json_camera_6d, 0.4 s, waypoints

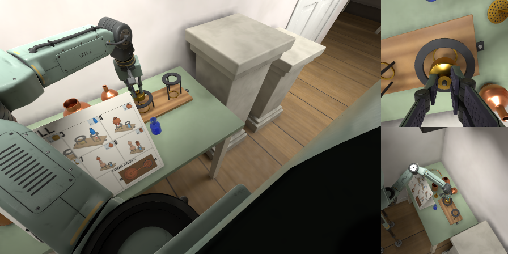R -227 -156 680, -5 46 89, -94 28 -20, 18. Base. Camera 588, 0 -59 -80
{"arm": {"position": [-0.227, -0.156, 0.680], "rotation": [0.340, 0.842, -0.418, -0.939, 0.282, -0.196], "gripper": 0.018}, "base": [0.000, 0.000, 0.000]}

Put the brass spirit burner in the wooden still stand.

{"arm": {"position": [-0.227, -0.129, 0.718], "rotation": [0.341, 0.842, -0.418, -0.939, 0.282, -0.196], "gripper": 0.000}, "base": [0.000, 0.000, 0.000]}
